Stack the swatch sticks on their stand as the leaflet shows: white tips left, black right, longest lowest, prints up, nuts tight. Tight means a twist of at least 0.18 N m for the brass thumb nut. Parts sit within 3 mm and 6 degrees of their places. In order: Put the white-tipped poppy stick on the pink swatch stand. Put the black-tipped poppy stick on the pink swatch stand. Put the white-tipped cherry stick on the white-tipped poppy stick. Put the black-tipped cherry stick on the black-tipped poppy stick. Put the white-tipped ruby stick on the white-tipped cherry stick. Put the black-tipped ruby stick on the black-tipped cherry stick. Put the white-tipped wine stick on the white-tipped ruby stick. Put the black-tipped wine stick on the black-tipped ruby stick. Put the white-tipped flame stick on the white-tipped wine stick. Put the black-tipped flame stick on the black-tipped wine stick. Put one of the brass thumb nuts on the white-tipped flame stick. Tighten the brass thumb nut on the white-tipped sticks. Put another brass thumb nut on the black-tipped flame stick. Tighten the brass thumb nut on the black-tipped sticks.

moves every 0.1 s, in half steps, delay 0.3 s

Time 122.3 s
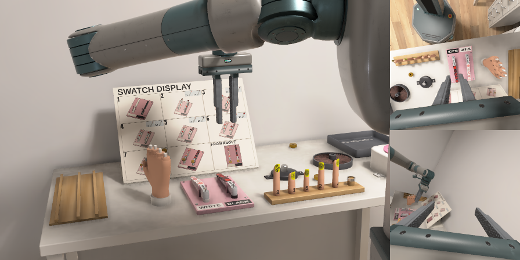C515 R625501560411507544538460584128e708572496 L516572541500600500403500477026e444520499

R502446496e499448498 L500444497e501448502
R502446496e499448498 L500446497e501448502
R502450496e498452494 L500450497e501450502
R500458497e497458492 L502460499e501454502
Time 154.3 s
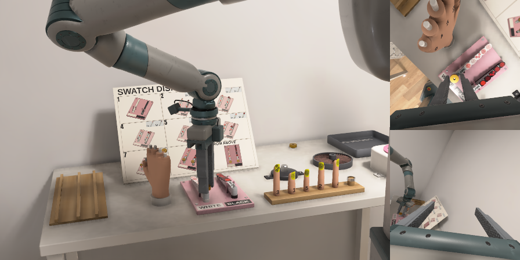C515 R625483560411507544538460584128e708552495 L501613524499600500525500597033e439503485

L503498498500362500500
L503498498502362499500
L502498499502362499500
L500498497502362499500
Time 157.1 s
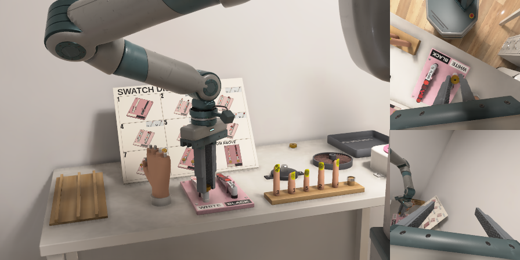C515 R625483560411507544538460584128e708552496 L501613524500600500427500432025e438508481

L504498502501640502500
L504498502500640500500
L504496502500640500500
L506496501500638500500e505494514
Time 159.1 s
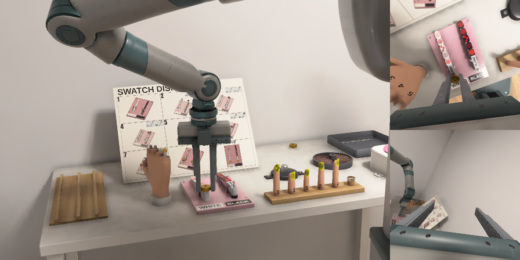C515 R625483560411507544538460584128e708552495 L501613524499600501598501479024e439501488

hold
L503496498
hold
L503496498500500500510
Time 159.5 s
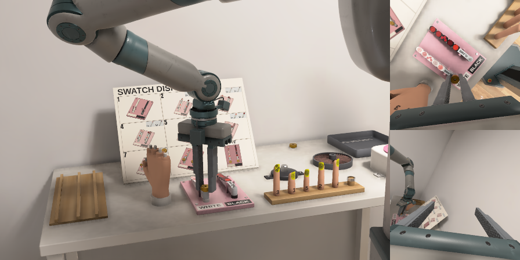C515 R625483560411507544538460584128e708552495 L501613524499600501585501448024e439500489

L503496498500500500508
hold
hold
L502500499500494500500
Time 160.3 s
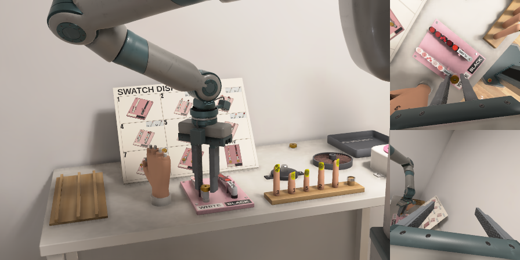C515 R625483560411507544538460584128e708552495 L501613524499600501586501449032e439500489

L500498497502364499500
L502498499502362499500e502506499
L502498499500362500500
L502498499500362500500
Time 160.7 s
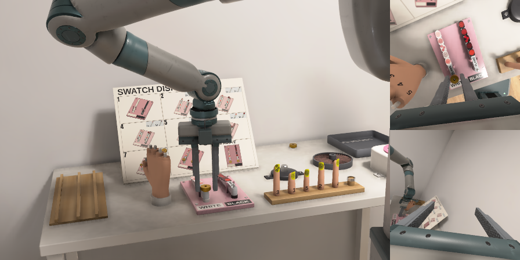C515 R625483560411507544538460584128e708552495 L501613524500600501599500511032e439501488

L500498497500364500500
L500498497502364499500
L500498497502362499500
L502498499502362499500
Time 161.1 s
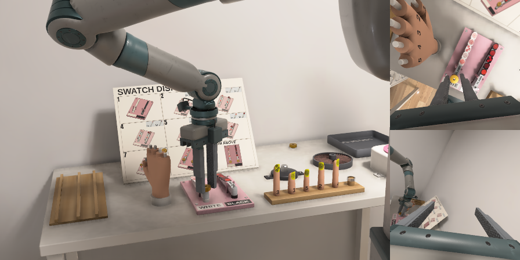C515 R625483560411507544538460584128e708552495 L501613524499600500561500579032e439502487

L502498499500362500500
L502498499500362500500e503510500
L502498499500362500500
L502498499502364499500
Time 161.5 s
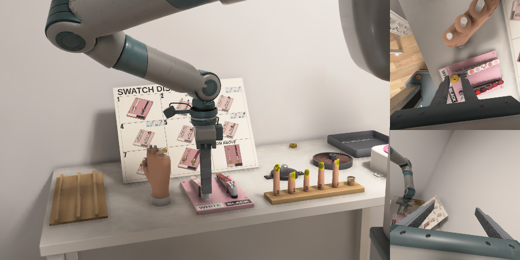C515 R625483560411507544538460584128e708552495 L501613524500600500486499599032e438504485

L502498496502364499500
L502498496502362499500
L500498497500362500500e502506499
L500498497500362500500
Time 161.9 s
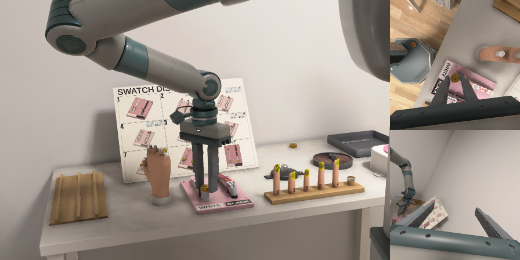C515 R625483560411507544538460584128e708552496 L501613524500600500419499559032e438505484

L502498499500364500500
L502498499502364499500
L502498499502362499500
L500498497502362499500
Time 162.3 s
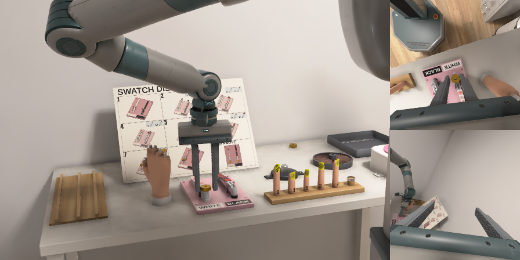C515 R625483560411507544538460584128e708552495 L501613524499600500402499483032e438506483

L502498499502362499500
L502498499502368499500e502506499
L502498499500402500500
hold
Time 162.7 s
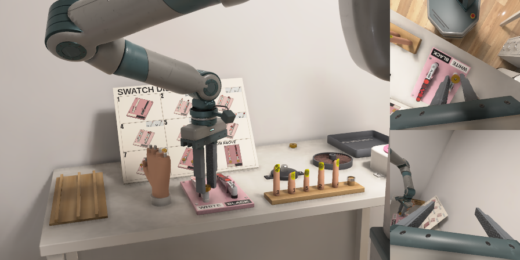C515 R625483560411507544538460584128e708552495 L501613524500600500444500417032e438508481

hold
L502498496500494500467
hold
hold
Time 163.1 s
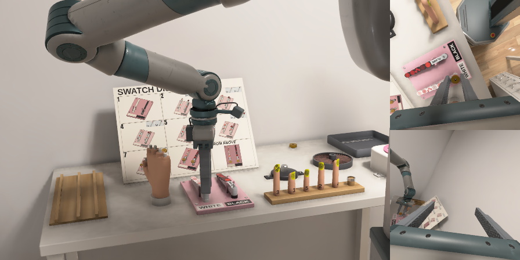C515 R625483560411507544538460584128e708552495 L501613524499600500492500400032e438509481

hold
L502498499503506500500
L502498499500542500500
L502498499500584500500
L502498499500616500500
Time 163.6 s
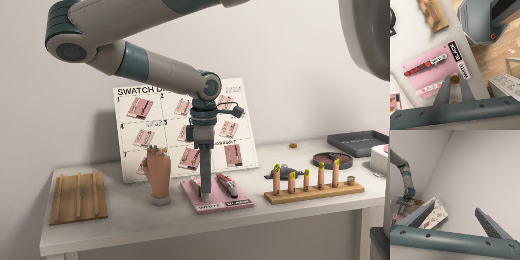C515 R625483560411507544538460584128e708552495 L501613524499600500494500400024e438509481

L501498502500630500500
L501498502501636502500
L501498502501638502500
L501498502501638502500
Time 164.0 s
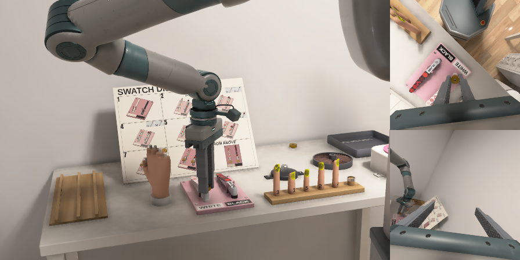C515 R625483560411507544538460584128e708552495 L501613524500600500449500414024e438508481

L503498500500638500500e502490513
L503498500498638501500
L504498502498640501500
L506498501498640501500
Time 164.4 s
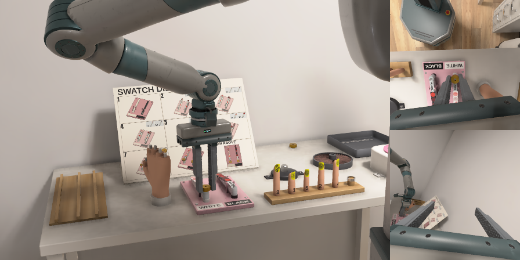C515 R625483560411507544538460584128e708552495 L501613524499600501403500476023e438507482

L506498501500638500500
L506498501500638500500
L506498501500638500500
L506498501500640500500
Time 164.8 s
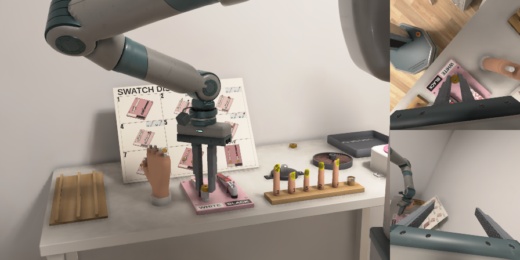C515 R625483560411507544538460584128e708552496 L501613524499600500415500553023e438505484

L506498501500640500500e502490513
L506498501500638500500
L507498500500638500500
L507498500500638500500
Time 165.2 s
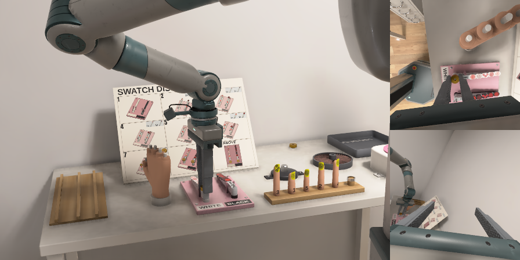C515 R625483560411507544538460584128e708552495 L501613524499600500489500599023e439504485

L506498498500638500500
L506498498499638498500
L506498498497640500500
L506498498498640501500e505490516
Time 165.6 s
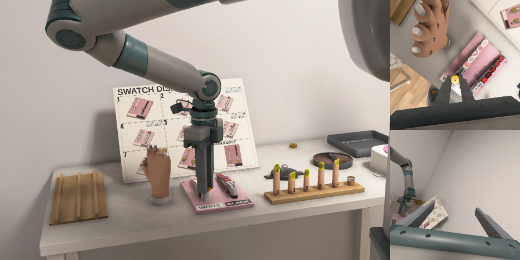C515 R625483560411507544538460584128e708552495 L501613524499600501556500583023e439503486

L506498498498640501500
L506498498498638501500
L504498499498634501500
L504498499500600500500
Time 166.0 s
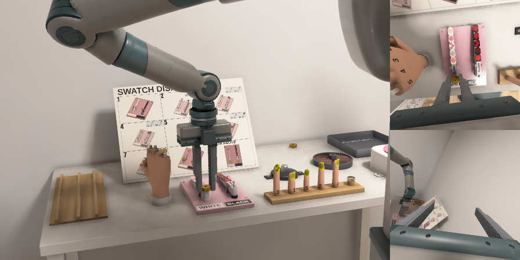C515 R625483560411507544538460584128e708552495 L501613524499600501598501518023e439502487

hold
hold
hold
L503498498500504500500
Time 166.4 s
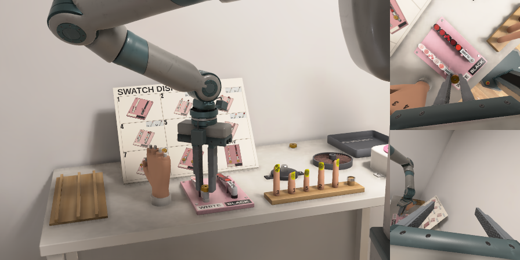C515 R625483560411507544538460584128e708552495 L501613524499600501588501452024e439500489

hold
hold
L503498498500502500518
hold
hold
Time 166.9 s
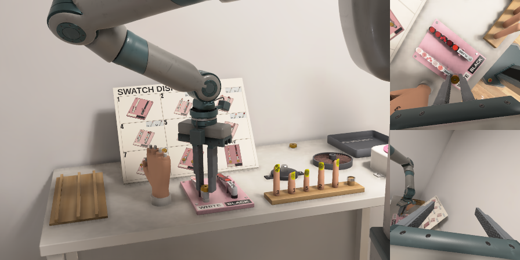C515 R625483560411507544538460584128e708552495 L501613524499600501585501447024e439500489

L500498497
L502488499
L507470502502500499500
L526454515505498496500
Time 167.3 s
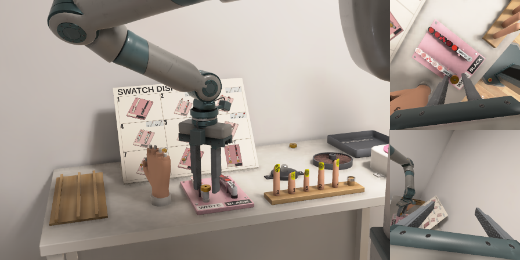C515 R625483560411507544538460584128e708552495 L501613524499600501585501447042e439500489

L559452536511494492500
L586460559517492490500
L604468577520492487500
L611476589522490486500
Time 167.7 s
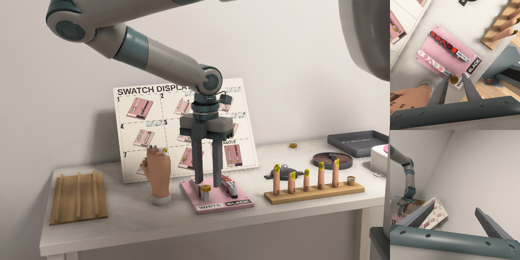C515 R625483560411507544538460584128e708552495 L504608526501600502585501447042e439499488

L610480595522490486500e550532575
L607484597523490488500e553532575
L603484603525490487500
L602486604525490487500
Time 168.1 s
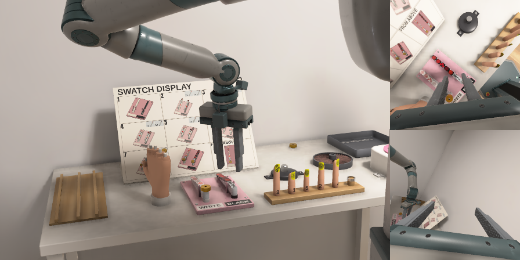C515 R625483560411507544538460584128e708552495 L520604539507599514588500452042e443502497

L597488607526490488500
L595490609524492489500
L591492612524492489500
L589494613526490488500
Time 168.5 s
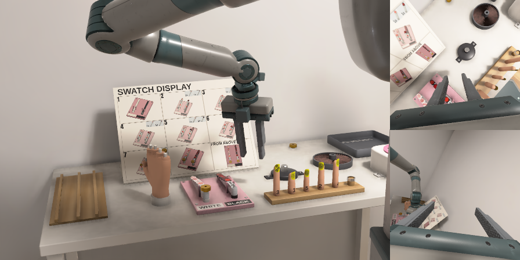C515 R625483560411507544538460584128e708552496 L537602557513595527590500457042e452508509

L586494616526490488500
L581496616526490488500
L579496620527490490500
L575500621526490491500
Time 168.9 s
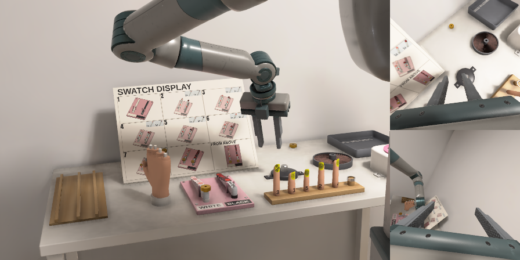C515 R625483560411507544538460584128e708552495 L552601577516590541593500462042e463514519

L572502624526490491500
L567506624526492491500
L563508625528492491500
L558512626528490491500
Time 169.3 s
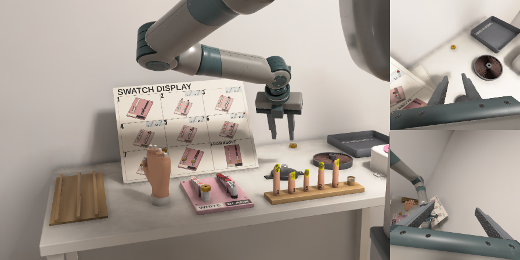C515 R626483560411507544538460584128e708552495 L566601600519581556595500468042e479523529

L554518627527490493500
L546524620525490494500
L535532604524492495500
L522536576519494496500
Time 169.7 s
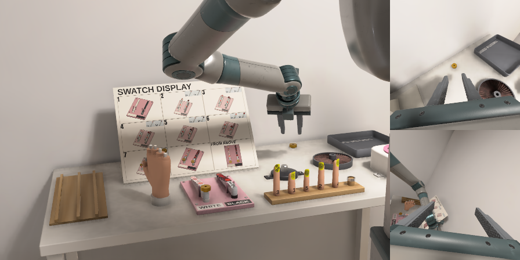C515 R626483560411507544538460584128e708552495 L575603619519572567596500473042e490528533

L510534547
L502528523
L499516508
hold
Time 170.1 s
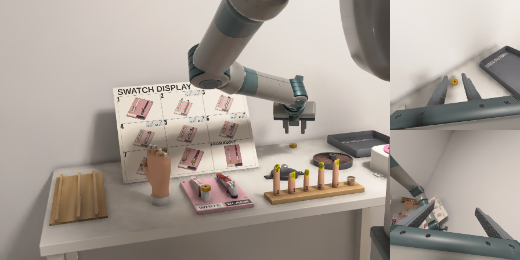C515 R626483560411507544538460584128e708552495 L582608636518563575597500477042e506535535

hold
hold
hold
hold
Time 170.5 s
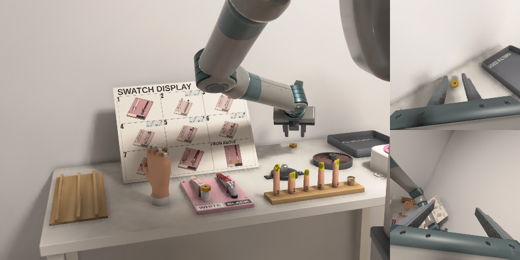C515 R626483560411507544538460584128e708552495 L582611638518562576597500477042e510537535

hold
L498500497
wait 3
L497508502
L495518504
L495524506
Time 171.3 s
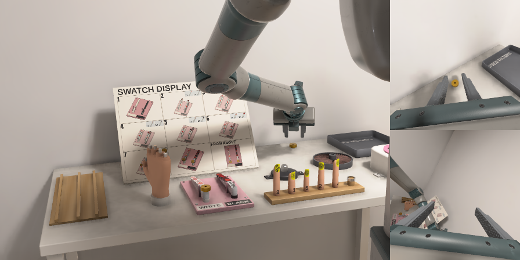C515 R626483560411507544538460584128e708552495 L581611638518562577597500477042e509538535

L495524506
L498526507
L499528508
L500524507
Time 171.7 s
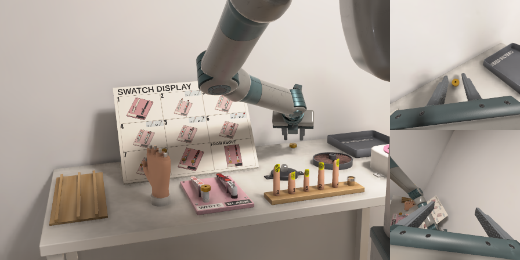C515 R626483560411507544538460584128e708552495 L581615639518562576597500477042e511539534

L502518506
hold
L500504500
hold
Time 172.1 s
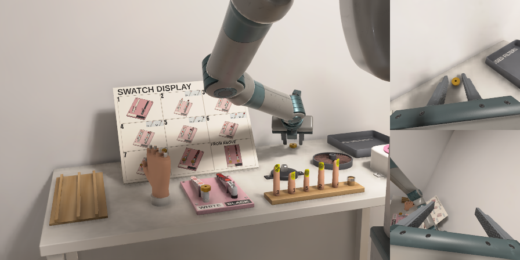C515 R626483560411507544538460584128e708552495 L581619641518562576597500477042e514541534

hold
hold
L499498498500500500460
L499498498500500500460
L499498498500500500465
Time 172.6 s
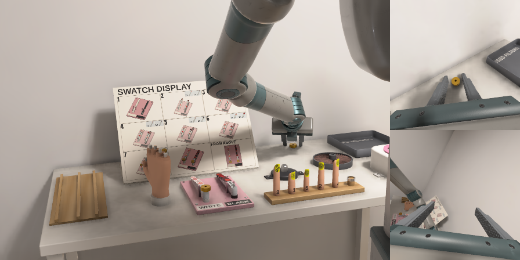C515 R626483560411507544538460584128e708552495 L581620641518562577597500477042e516541534

hold
L499492496
L498484491
L496470488
L495456484
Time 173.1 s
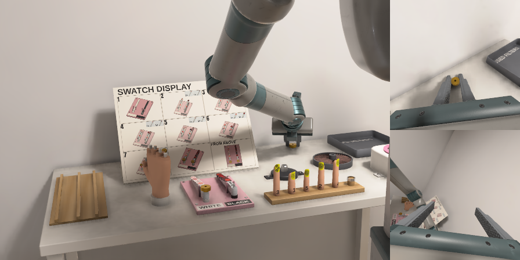C515 R626483560411507544538460584128e708552495 L581621641518562576597500477024e516541534

L495452484
L496456485
L496468488
hold
